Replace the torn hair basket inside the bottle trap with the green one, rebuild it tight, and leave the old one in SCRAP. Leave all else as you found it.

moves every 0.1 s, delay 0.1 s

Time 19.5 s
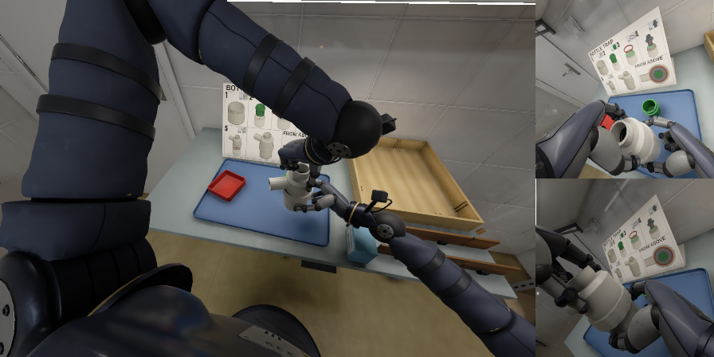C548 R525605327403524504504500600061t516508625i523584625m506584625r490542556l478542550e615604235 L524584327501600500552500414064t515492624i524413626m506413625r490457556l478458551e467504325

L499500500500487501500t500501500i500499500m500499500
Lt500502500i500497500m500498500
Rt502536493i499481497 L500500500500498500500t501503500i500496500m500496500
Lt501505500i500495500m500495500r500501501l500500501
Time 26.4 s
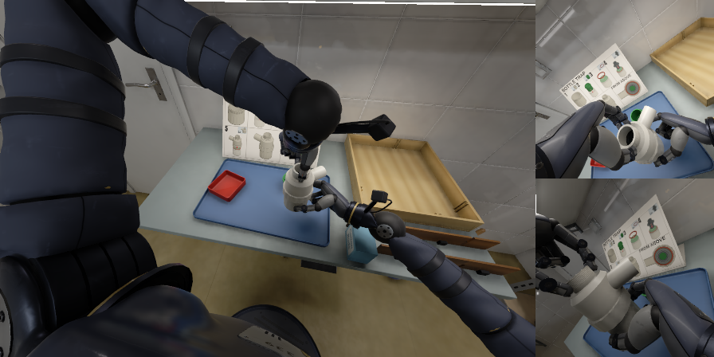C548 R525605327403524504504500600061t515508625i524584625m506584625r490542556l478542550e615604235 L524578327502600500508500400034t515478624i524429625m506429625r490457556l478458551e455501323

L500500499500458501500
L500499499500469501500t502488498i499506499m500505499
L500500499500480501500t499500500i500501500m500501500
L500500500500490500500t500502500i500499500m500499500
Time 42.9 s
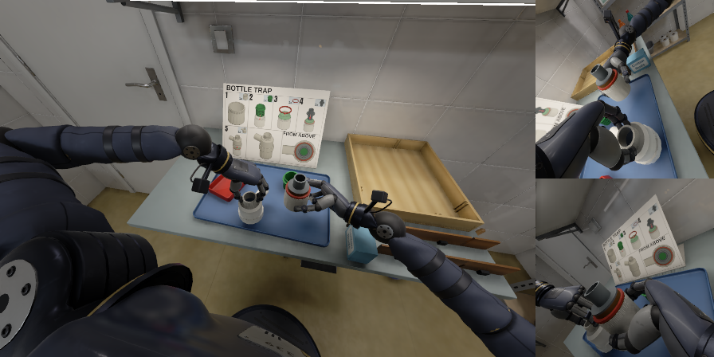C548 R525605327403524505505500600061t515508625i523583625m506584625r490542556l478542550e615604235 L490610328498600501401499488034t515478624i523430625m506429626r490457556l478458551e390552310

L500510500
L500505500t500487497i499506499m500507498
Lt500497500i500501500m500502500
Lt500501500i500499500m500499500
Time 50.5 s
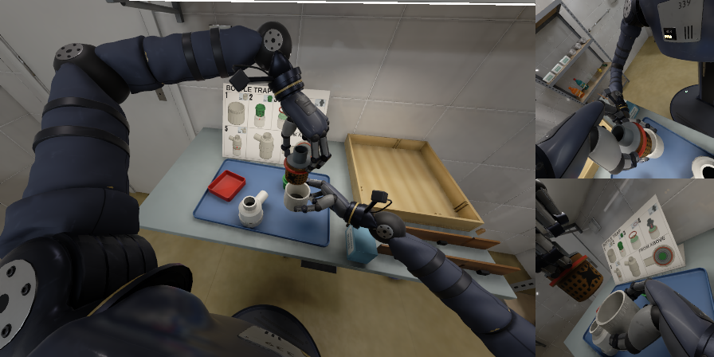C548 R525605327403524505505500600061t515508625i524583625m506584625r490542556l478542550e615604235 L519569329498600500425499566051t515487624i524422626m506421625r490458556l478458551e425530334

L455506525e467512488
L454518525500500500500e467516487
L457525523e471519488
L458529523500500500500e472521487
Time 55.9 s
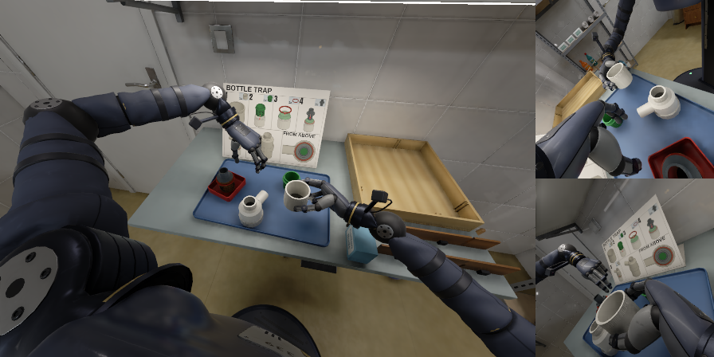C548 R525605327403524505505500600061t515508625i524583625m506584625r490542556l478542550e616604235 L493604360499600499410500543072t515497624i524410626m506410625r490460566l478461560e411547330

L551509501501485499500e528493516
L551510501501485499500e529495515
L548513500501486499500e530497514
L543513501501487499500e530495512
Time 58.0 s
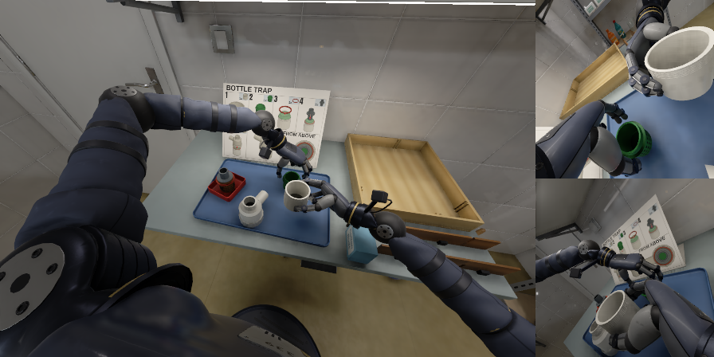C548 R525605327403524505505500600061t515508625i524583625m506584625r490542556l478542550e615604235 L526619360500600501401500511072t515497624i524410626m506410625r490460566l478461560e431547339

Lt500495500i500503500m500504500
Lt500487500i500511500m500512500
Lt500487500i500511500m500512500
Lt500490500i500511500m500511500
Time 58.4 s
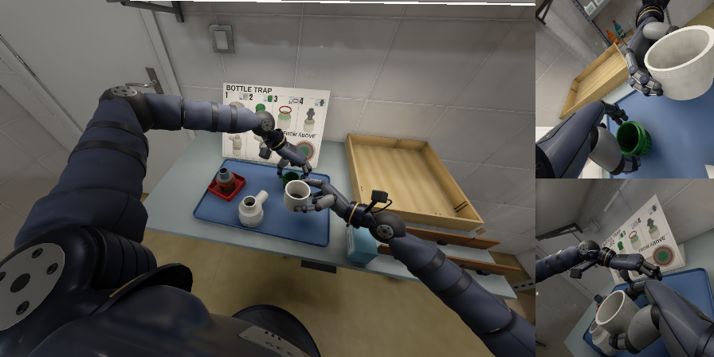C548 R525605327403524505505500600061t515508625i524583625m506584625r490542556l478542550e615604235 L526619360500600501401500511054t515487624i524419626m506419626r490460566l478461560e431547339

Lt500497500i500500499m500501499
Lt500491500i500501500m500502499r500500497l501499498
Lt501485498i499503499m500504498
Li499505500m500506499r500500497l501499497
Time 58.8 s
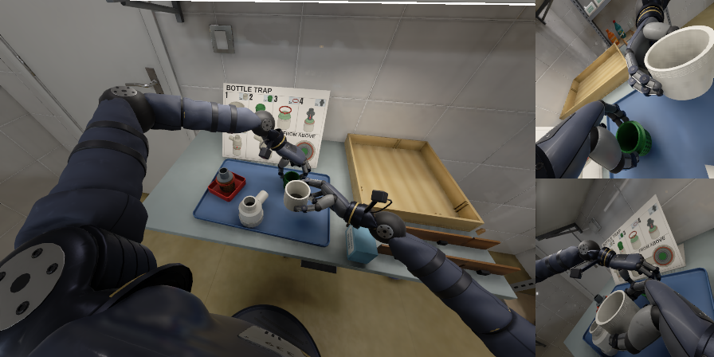C548 R525605327403524505505500600061t515508625i524583625m506584625r490542556l478542550e615604235 L526619360500600501401500511052t515485625i524419625m506419625r490460564l479461558e431547339

Lt501486498i499508499m500509498r500500497l501500497
Lm500510498r500500497
Lr500500497l500500498
Lr500500497l500500498
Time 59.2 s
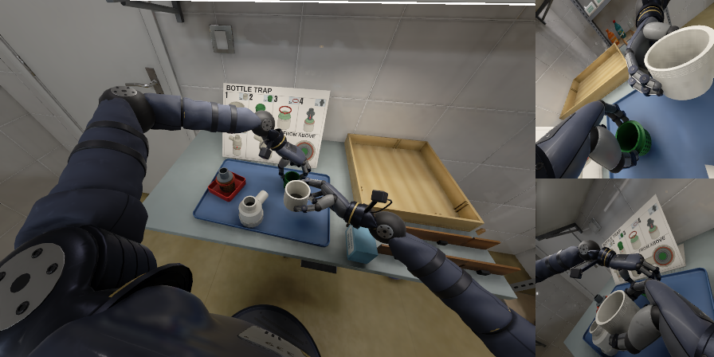C548 R525605327403524505505500600061t515508625i524583625m506584625r490542556l478542550e615604235 L526619360500600501401500511051t515485624i524420625m506420625r490460560l479460555e431547339

hold
L500499499t500486498m500509499r500499497l500499498
L500496499
L500491500
L500480499r500499499l500499498
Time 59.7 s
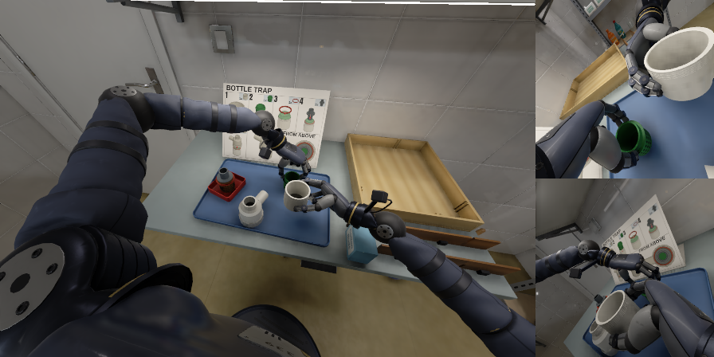C548 R525605327403524505505500600061t515508625i524583625m506584625r490542556l478542550e615604235 L526618360500600501401500511051t515485624i524420625m506420625r490459558l479459553e431546339

L499468497500501500500e497484497
L499458492500504500500
L499452487500507500500r499499499
L500449483500509500500
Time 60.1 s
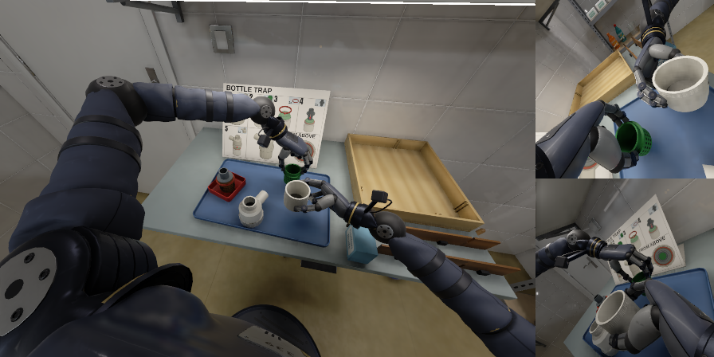C548 R525605327403524505505500600061t515508625i524583625m506584625r490542556l478542550e615604235 L525604358500600501401500515050t515485624i524421625m506420626r490458557l478459551e428540337

L500448480500510501500e498481495
L499449476500512501500e500479495
L499451472499514501500e500482495
L499464465499518501500e503487497
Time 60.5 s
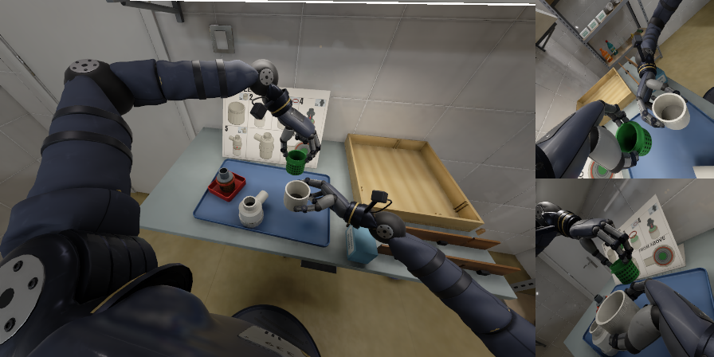C548 R525605327403524505505500600061t515508625i524583625m506584625r490542556l478542550e615604235 L525582349500600501405500531050t515485624i524421625m506420626r490458556l478458551e427532335

L499479459499522501500
L499495458499522501500
L498507462499520501500
L499511475499514500500
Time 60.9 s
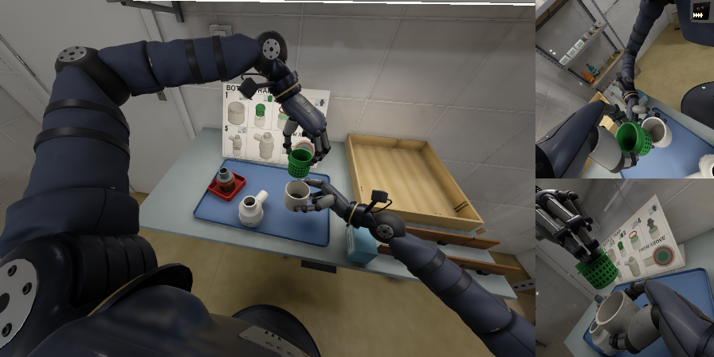C548 R525605327403524505505500600061t515508625i524583625m506584625r490542556l478542550e615604235 L524575332499600501418499558050t515485624i524421625m506420626r490458556l478458551e429531336

L500510487499507500500
L500507495
L500504498500501500500
hold
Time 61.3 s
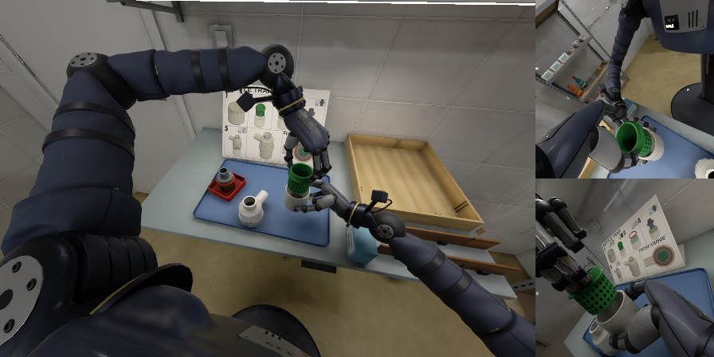C548 R525605327403524505505500600061t515508625i524583625m506584625r490542556l478542550e615604235 L524578327499600500424499565050t515485624i524421625m506420626r490458556l478458551e430533336

Rt504534494m499484496
hold
hold
L498501498503500497500e493498497
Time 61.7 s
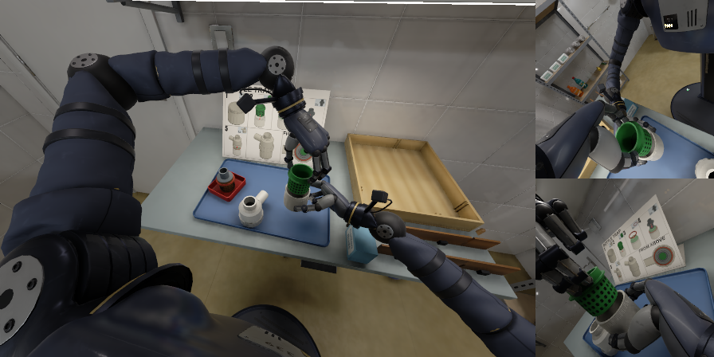C548 R525605327403524505505500600061t517508625i524583625m506583625r490542556l478542550e615604235 L524579327499600500425499566050t515485624i524421625m506420626r490458556l478458551e430533336

L497502497505500494500
L497504498504499495500
Rt501535494 L499506499
L500509500
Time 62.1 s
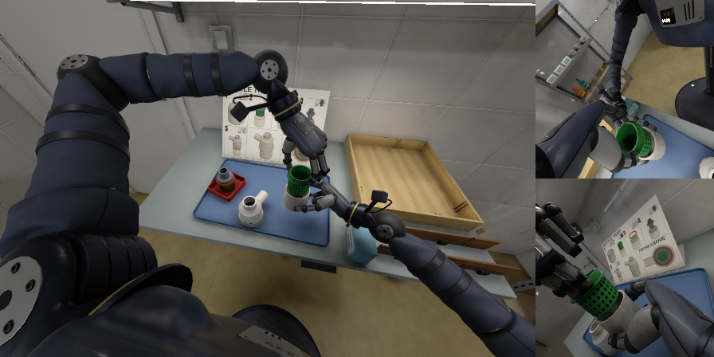C548 R525605327403524505505500600061t517508625i524583625m506583625r490542556l478542550e616604235 L523580326505600505424500565050t515485624i524421625m506420626r490458556l478458551e427534335

L501512500
L500517500
L499520500
L499519500e501504501
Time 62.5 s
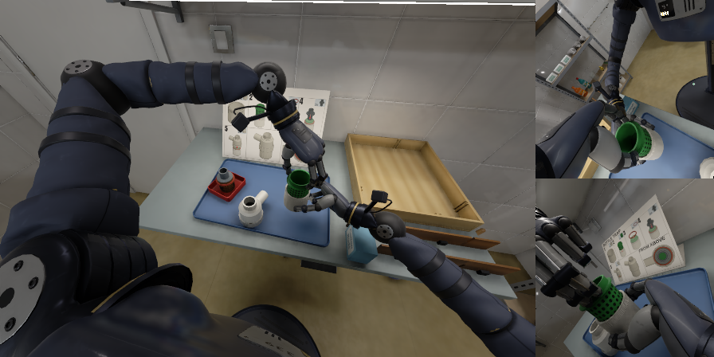C548 R525605327403524505505500600061t516508625i524583625m506583625r490542556l478542550e615604235 L523586326505600505424500565050t515485624i524421625m506420626r490458556l478458551e426537336

L500517500
L501511500
Rt501536493i499482498 L500507499t500489499i500504500m500507499r500499500
L500503500t500496500i500501500m500502500
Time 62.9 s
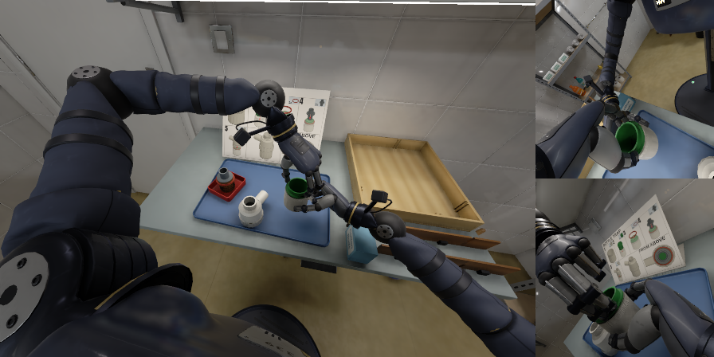C548 R525605327403524505505500600061t516508625i524583625m506583625r490542556l478542550e615604235 L523592326505600505424500565050t515485624i524421625m506420626r490458556l478458551e426538336

Lt500501500i500499500m500499500r500501500
Lt500502500i500498500m500498500r500501500
Lt500503500i500497500m500497500
Lt500504500i500496500m500496500
Lt500507500i500494500m500494500r500500503l500501503
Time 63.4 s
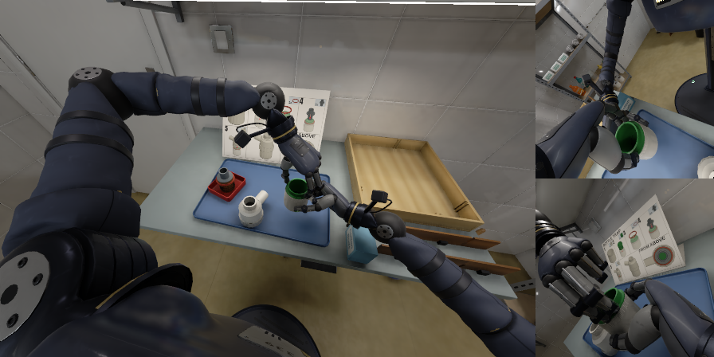C548 R525605327403524505505500600061t514508625i524583625m506584625r490542556l478542550e615604235 L523593326505600505424500565056t515488624i524418625m506417626r490458556l478459551e426538336

Lt500505500m500496500r500501504
Lr500501508l501502506
Ll501501503
Ll500500502
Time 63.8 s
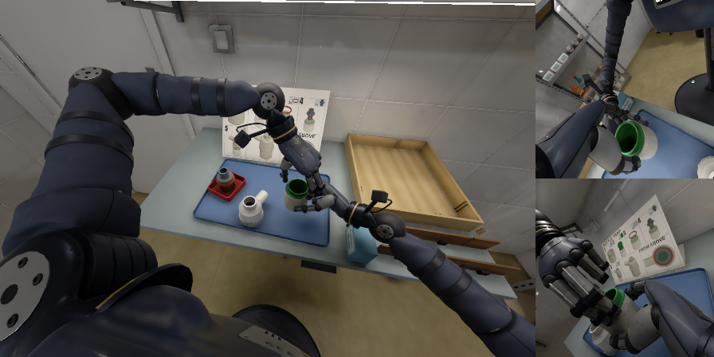C548 R525605327403524505505500600061t514508625i524583625m506584625r490542556l478542550e615604235 L523593326505600505424500565066t515493625i524413625m506412626r490460562l478460555e427538336

Lr500500502l500500502
Lr500500502
Rt503535494
Ll500500502
L499499499t500504500i500496500m500496499
L499495499t500508500i500492500m500492499l501500501
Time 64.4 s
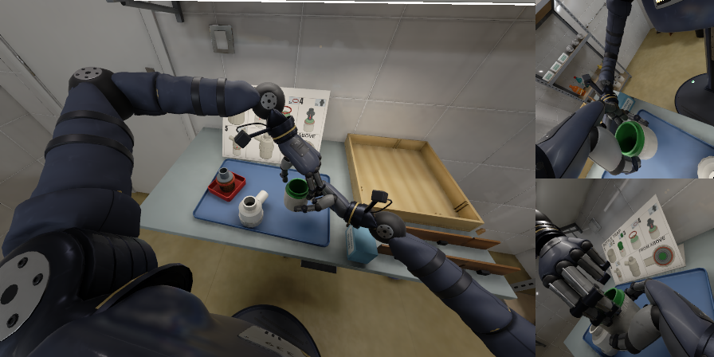C548 R525605327403524505505500600061t514508625i524583625m506584625r490542556l478542550e615604235 L523593326505600505424500565066t515494624i524413625m506412626r490460566l478461559e426538336

L500489500m500493500
L499479501
Rt504536493 L496471502
L488473506500500501500
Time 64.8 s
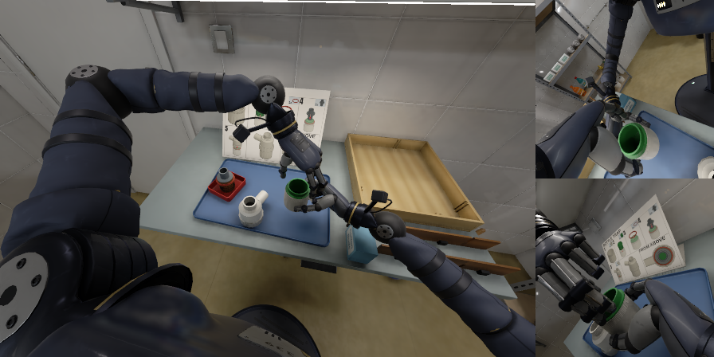C548 R525605327403524505505500600061t514508625i524583625m506584625r490542556l478542550e615604235 L523586327505600505424500565082t515501625i524405625m506405626r490460566l479461559e425536335

L478481512e484496492
L468490518499501501500e478502490
L461497522e473508488
L458503524499500501500e472512487
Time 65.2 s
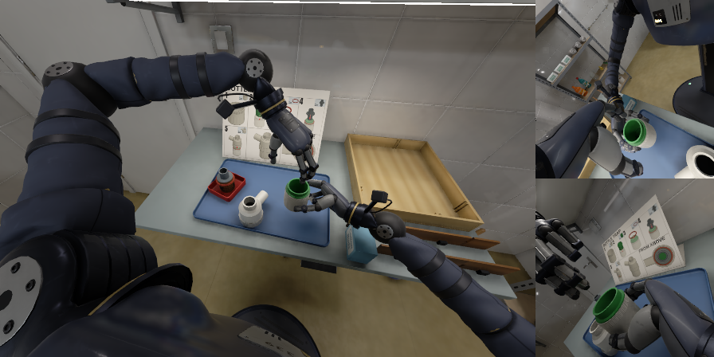C548 R525605327403524505505500600061t515508625i524583625m506584625r490542556l478542550e615604235 L512580333504600505425500566082t515502624i524405625m506405626r490460566l479461559e416537331

L458507524499500501500e475512487
L457513524498500502500e475513486
L456519525e477514486
L457522525499500502500e480514487
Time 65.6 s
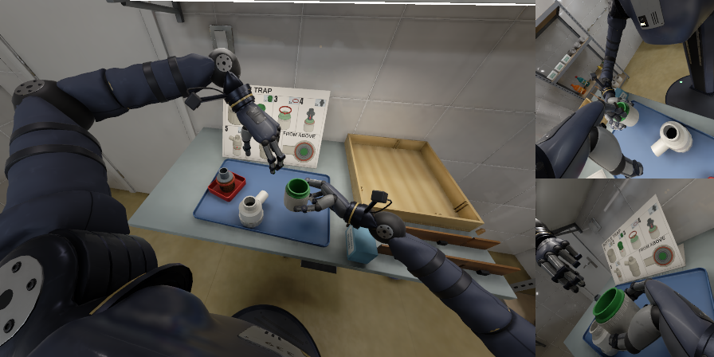C548 R525605327403524505505500600061t515508625i524583625m506584625r490542556l478542550e615604235 L494584343503600503424500565082t515502624i524405625m506405626r490460566l479461559e405542325

L458522524e483512488
L460521523499500501500
L461522522499500501500
L465525520499500502500
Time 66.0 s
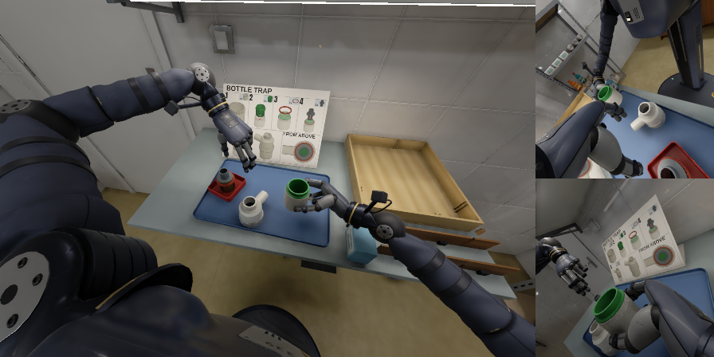C548 R525605327403524505505500600061t515508625i524583625m506584625r490542556l478542550e615604235 L477593353502600501424501565082t515502624i524405625m506405626r490460566l479461559e399548321

L471527517
L481522510
L491514504
Rt502536493m500484497 L497507501
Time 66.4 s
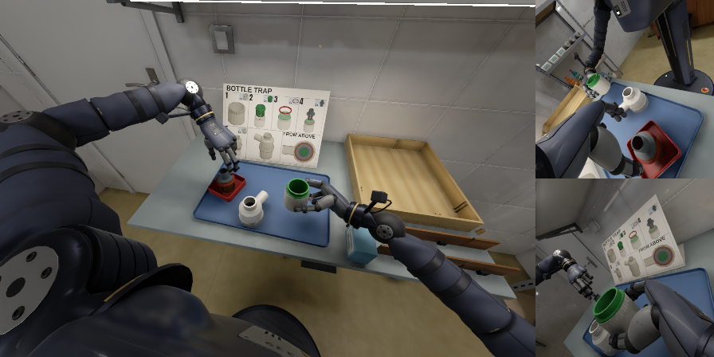C548 R525605327403524505505500600061t515508625i524583625m506584625r490542556l478542550e616604235 L466603359501600500424500565082t515502624i524405625m506405626r490460566l479461559e398550319

L500503501
hold
L500500500
hold
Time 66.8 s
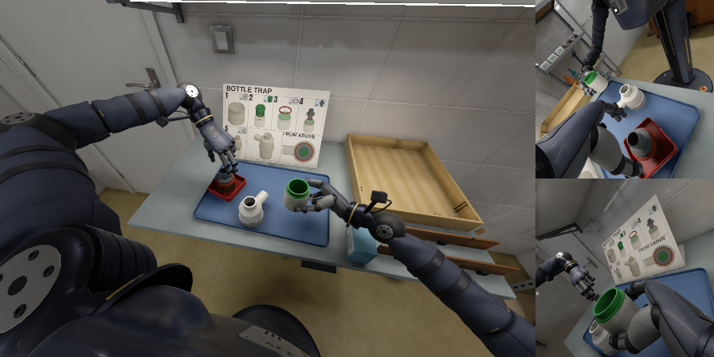C548 R525605327403524505505500600061t515508625i524583625m506584625r490542556l478542550e615604235 L465605359500600500424500565082t515502624i524405625m506405626r490460566l479461559e398551320

hold
hold
L500503500
L500509500499500500500
L500518500
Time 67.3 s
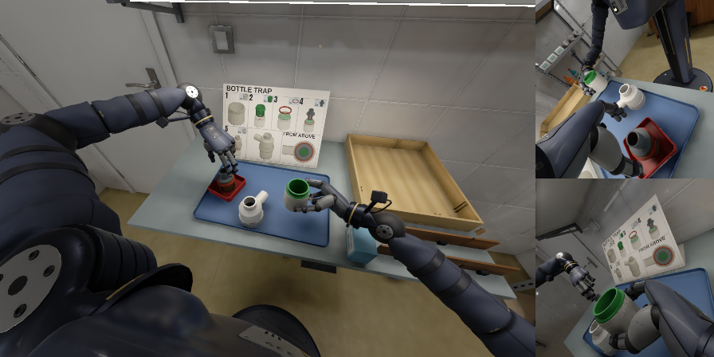C548 R525605327403524505505500600061t515508625i524583625m506584625r490542556l478542550e615604235 L465606359500600500424500565082t515502624i524405625m506405626r490460566l479461559e398551320

L500525500
L499527500e503502502
L500525500
L500517500
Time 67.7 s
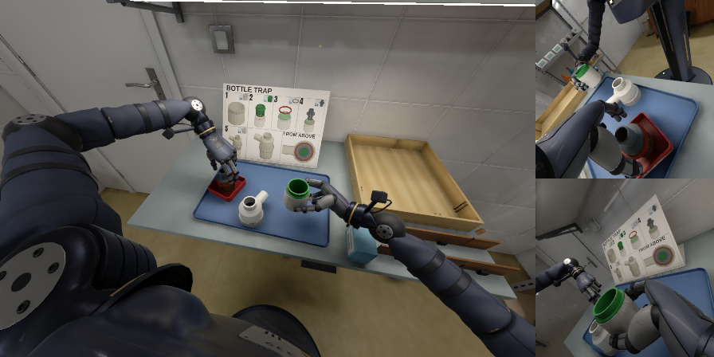C548 R525605327403524505505500600061t515508625i524583625m506584625r490542556l478542550e615604235 L465617359500600499424501565082t515502624i524405625m506405626r490460566l479461559e399552321

L500510499
hold
L500501499
Lt500496500i500505500m500504500
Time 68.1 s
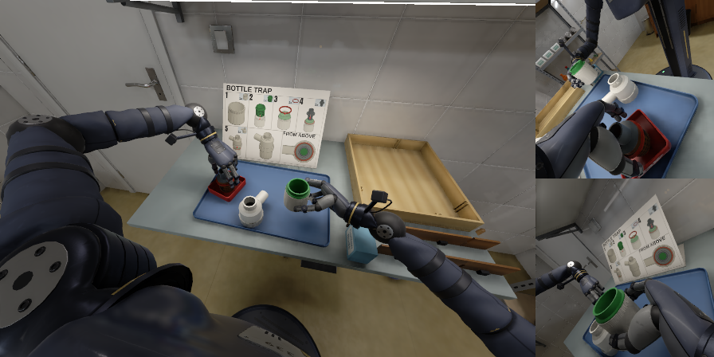C548 R525605327403524505505500600061t515508625i524583625m506584625r490542556l478542550e615604235 L465619359500600500424500565082t515502624i524405625m506405626r490460566l479461559e399553321

L500500500t500488500i500513500m500512500
hold
Lt500490500i500506500m500505500
Lt500501500
Lt500496500i499503500m500502499r500500498l500500499
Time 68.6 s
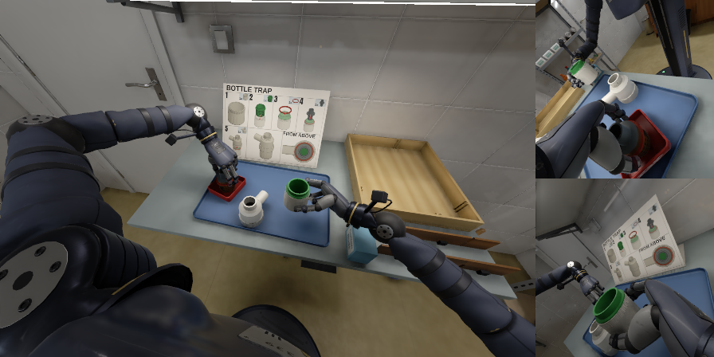C548 R525605327403524505505500600061t515508625i524583625m506584625r490542556l478542550e615604235 L465619359500600500424500565063t515493625i524415625m506414626r490460566l479461559e399553321

Lm500503499r500500497l500500497
Lt500494500m500503499
Li500504500m500503500r500500497
Lr500500497l500500498
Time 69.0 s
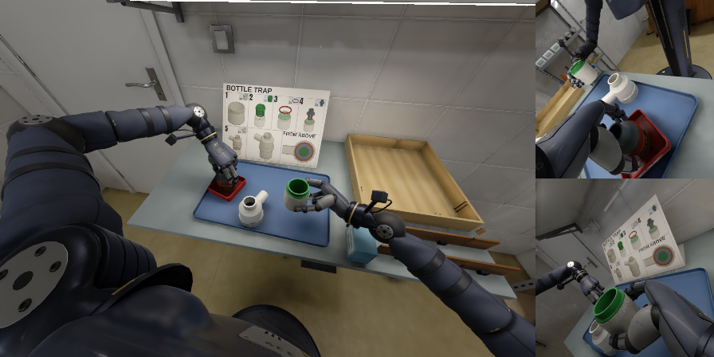C548 R525605327403524505505500600061t515508625i524583625m506584625r490542556l478542550e615604235 L465619359500600500424500565063t515493624i523416625m506415625r490460563l479461556e399553321

Ll500499498
Li500503500r500499497
L500499500
L500497500
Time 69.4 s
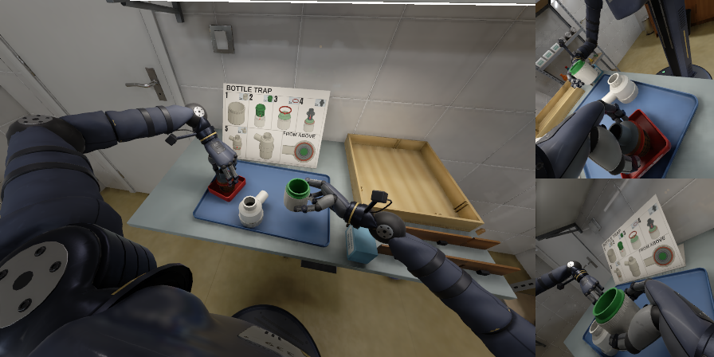C548 R525605327403524505505500600061t515508625i524583625m506584625r490542556l478542550e615604235 L465619359500600500424500565063t515493625i524416625m506415625r490459560l478460554e399553321

L500494500
L500492499
L500490499
L500486500
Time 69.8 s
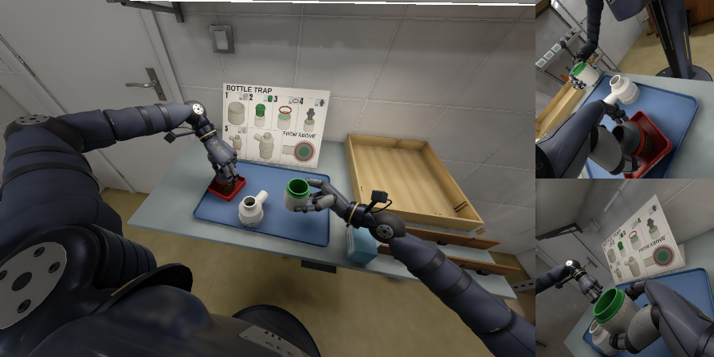C548 R525605327403524505505500600061t515508625i524583625m506584625r490542556l478542550e615604235 L465616359500600500424500565063t515493625i524416625m506415625r490459560l478460554e399552321

L500478500
L500470500
L501465499
L504463497
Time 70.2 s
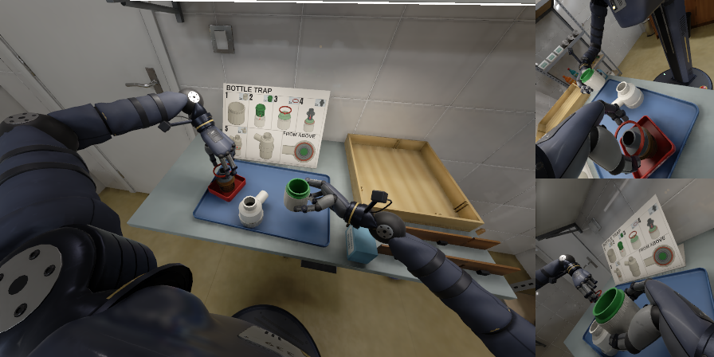C548 R525605327403524505505500600061t515508625i524583625m506584625r490542556l478542550e616604235 L465605359500600500424500565063t515493625i524416625m506415625r490459560l478460554e398550320

L513465492
L524469487e506487504
L535474481e510487508
L543477477
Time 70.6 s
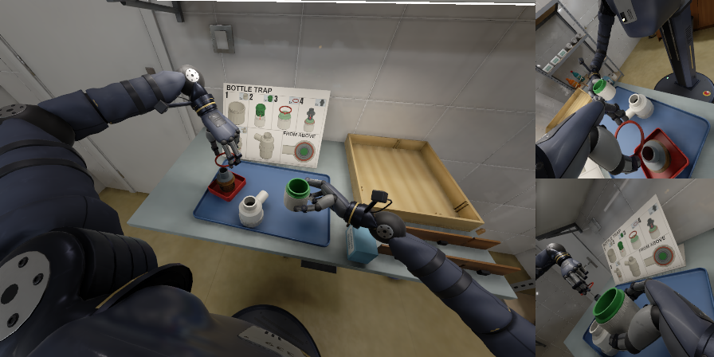C548 R525605327403524505505500600061t515508625i524583625m506584625r490542556l478542550e616604235 L474591354500600500424500565063t515493625i524416625m506415625r490459560l478460554e400546321

L546480475
L546480475500500500500
L544481475e522486514
L543482476e523484513
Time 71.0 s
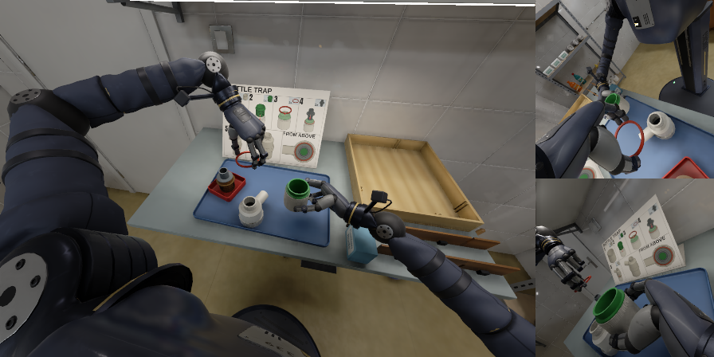C548 R525605327403524505505500600061t515508625i524583625m506584625r490542556l478542550e615604235 L494583343499600500425500566063t515493625i524416625m506415625r490459560l478460554e408541327

Rt504535494 L544485475e526483513
L546490475
L546497475
L543504476
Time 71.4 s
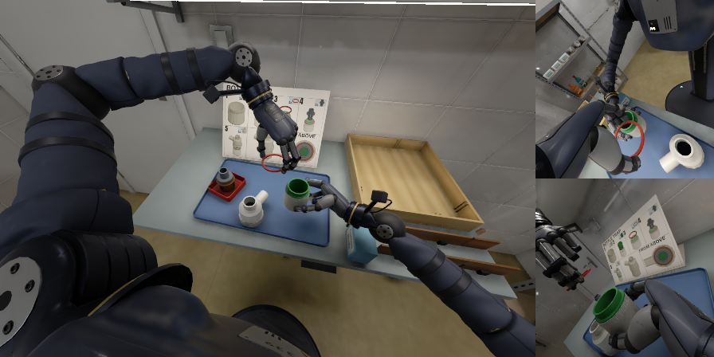C548 R525605327403524505505500600061t516508625i524583625m506584625r490542556l478542550e615604235 L513578333499600500424499566063t515493625i524416625m506415625r490459560l478460554e421535333

Rt502536493 L534513481e526496510
L523521487e518500507
L511522494
L504519498
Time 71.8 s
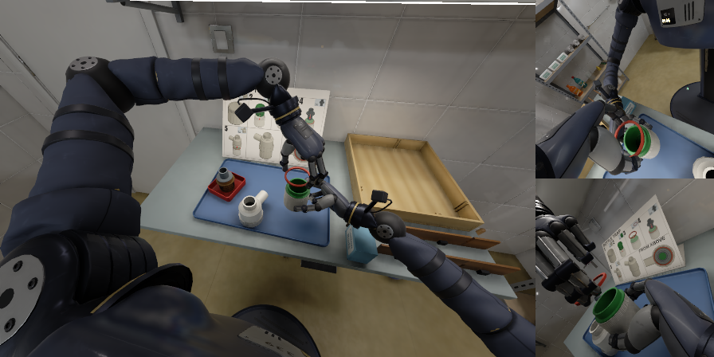C548 R525605327403524505505500600061t516508625i524583625m506584625r490542556l478542550e615604235 L523585327499600500424500566063t515493625i524416625m506415625r490459560l478460554e429535337

L500511500
L500505499
Lt501494500i499503500l500500499
hold
